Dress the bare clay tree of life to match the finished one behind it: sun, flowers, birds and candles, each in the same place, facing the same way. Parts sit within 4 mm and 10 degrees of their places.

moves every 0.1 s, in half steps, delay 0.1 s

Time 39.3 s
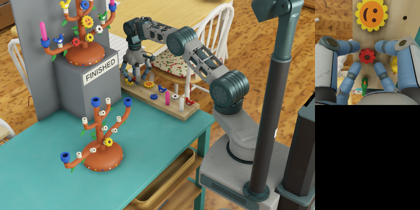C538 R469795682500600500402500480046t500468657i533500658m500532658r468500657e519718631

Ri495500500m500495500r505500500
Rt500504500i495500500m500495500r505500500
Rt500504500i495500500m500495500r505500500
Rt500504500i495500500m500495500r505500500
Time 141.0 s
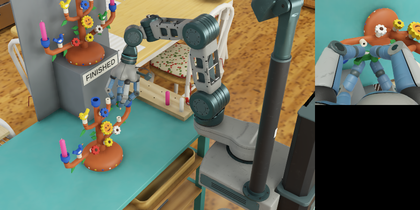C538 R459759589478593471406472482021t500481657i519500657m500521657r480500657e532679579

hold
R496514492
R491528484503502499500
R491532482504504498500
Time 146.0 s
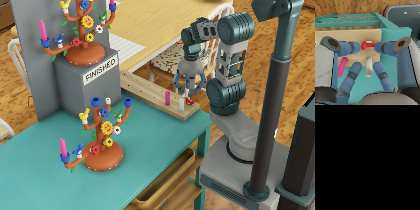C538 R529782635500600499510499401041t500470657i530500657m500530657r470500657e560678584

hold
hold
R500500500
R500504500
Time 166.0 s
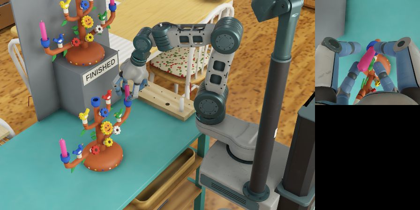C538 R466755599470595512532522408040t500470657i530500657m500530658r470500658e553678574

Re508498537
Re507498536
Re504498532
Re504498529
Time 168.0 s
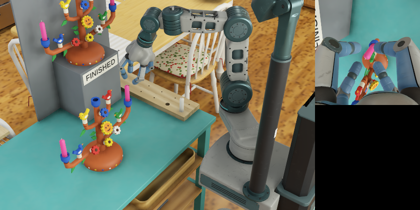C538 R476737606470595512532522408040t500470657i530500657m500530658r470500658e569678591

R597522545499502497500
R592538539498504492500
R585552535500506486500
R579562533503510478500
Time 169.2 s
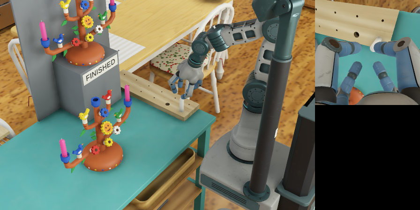C538 R521774624472594518519524405040t500470657i530500657m500530658r470500658e597678587

hold
R500500500
hold
R500506500
R500524500
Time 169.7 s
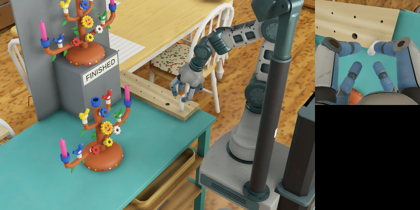C538 R521776624471594518518524405040t500470657i530500657m500530658r470500658e597678587

R500542500
R500552500
R500548500
R500534500e477504509
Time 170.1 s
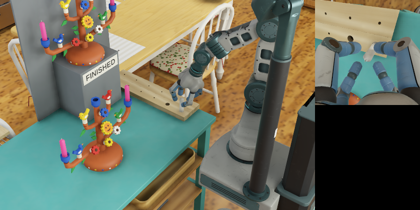C538 R521785624471594518518524405040t500470657i530500657m500530658r470500658e590678590

R500520500e488506504
Re497504501
hold
hold
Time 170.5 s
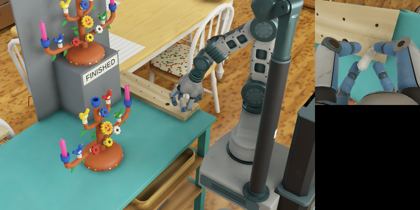C538 R521789624471594518518524405040t500470657i530500657m500530658r470500658e588678590

hold
Rt500505500i495500500m500494500r505500500
hold
Rt500505500m500494500r505500500
Rt500505500i495500500m500494500r505500500
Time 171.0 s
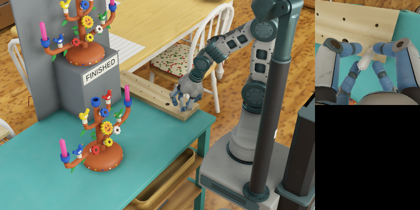C538 R521789624471594518518524405031t500475658i526500657m500525658r474500658e588678590

Rt500505500i495500500m500494500r505500500
Rt500505500i495500500m500494500r505500500
Rt500505500i495500500m500494499r505500500
Rt500505500i495500500m500494499r505500500
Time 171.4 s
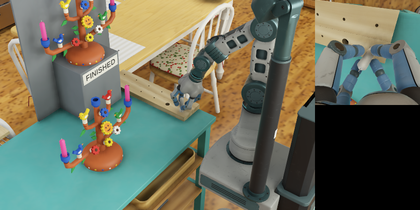C538 R521789624471594518518524405019t500480658i521500657m500519658r479500658e588678590

Rt500505500i495500500m500494500r505500500
Rt500500499i495500500m500499500r503500500
Rt500502499i499500500m500497499r502500499
R500502500t500506497i494500497m500492495r508500496
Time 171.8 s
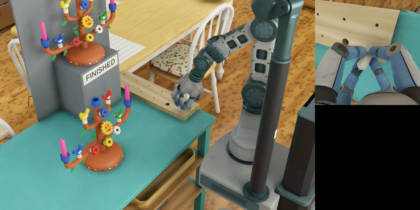C538 R521788624471594518518524405016t500482658i517500658m500517659r482500659e588678590

Rt500510496i489500494m500486493r513500493
Rt500512494i485500491m500482490r517500491
R500494500
R500480500t500511495m500483491
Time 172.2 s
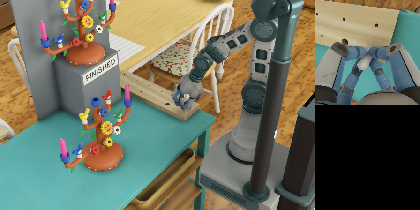C538 R521789624471594518518524405013t500484657i516500657m500516658r483500657e589678590

R498468499i486500493
R497460498
R487452491
R473438479
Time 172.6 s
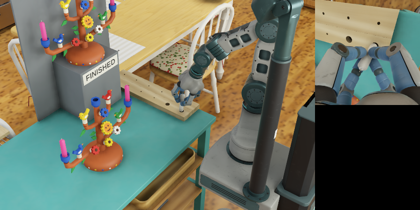C538 R521781623471594518518524405013t500484657i516500657m500516658r483500657e594679588

R458426469
R448418462498494499500
R445416457498488499500
R443418456497484501500
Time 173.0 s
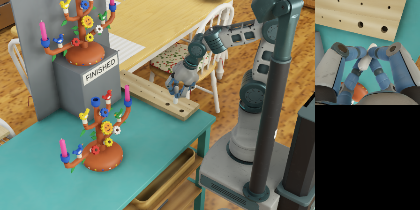C538 R512765616470594517521524405013t500484657i516500657m500516658r483500657e596679588

R441420455496482502500
R441420455495480504500
R440422454497478505500
R438424452497478505500
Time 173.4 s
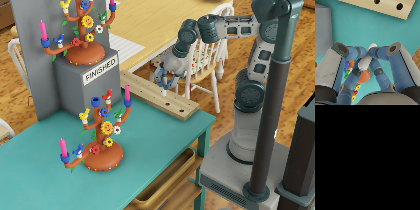C538 R500748607466594511533522408013t500484657i516500657m500516658r483500657e592679590

R438426452497478505500
R436428451499476504500
R436428448501476503500
R434432447500476500500
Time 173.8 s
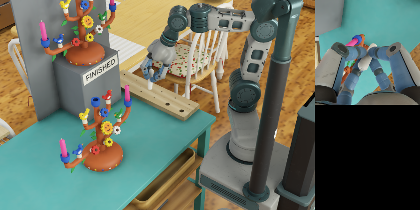C538 R486732596462593504547523415013t500484657i516500657m500516658r483500657e581679591

R432436448501476498500
R428438446502476497500
R428446446503478495500
R435458453505482493500
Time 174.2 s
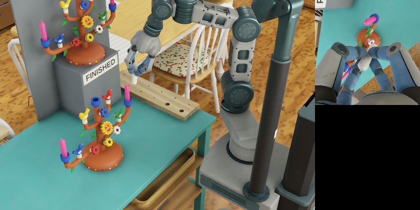C538 R472718585464593498562522425013t500484657i516500657m500516658r483500657e561679589

R444466459503486495500e413500464
R443470456503486495500e413502457
R431474445503484492500e398506454
R420484440503484492500
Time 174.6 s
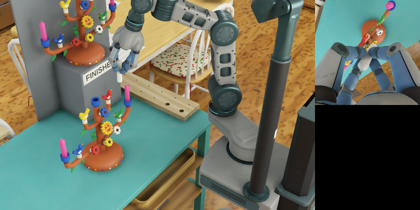C538 R460710574469595496571521433013t500484657i516500657m500516658r483500657e542679581

R417504440503484495500
R427522447504486498500
R452534464503492499500
R474532482500496500500
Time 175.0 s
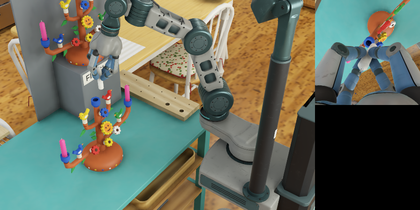C538 R444712562473596495579519442013t500484657i516500657m500516658r483500657e524683574

R492516494
R498504499
hold
hold
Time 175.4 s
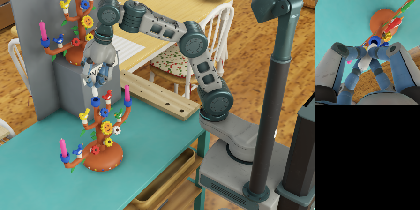C538 R442715561473596495580519443013t500484657i516500657m500516658r483500657e524683574

R499512502499500502500
R498524503498500503500
R501526503
R502518501
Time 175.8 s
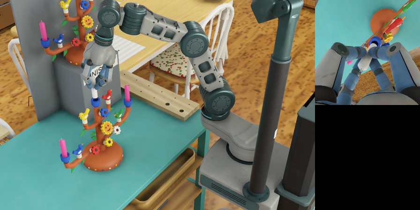C538 R441719561472596494579519442013t500484657i516500657m500516658r483500657e525685576

R498516499
R500518500
R502520501
R500518500
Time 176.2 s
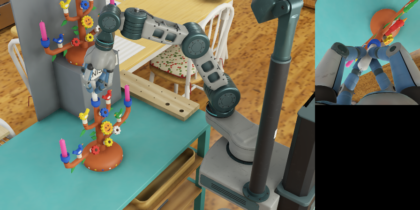C538 R442723561472596494579520442013t500484657i516500657m500516658r483500657e526687577

R498512499t500510495i485501492r515501492e493516500
Re493510495
hold
hold
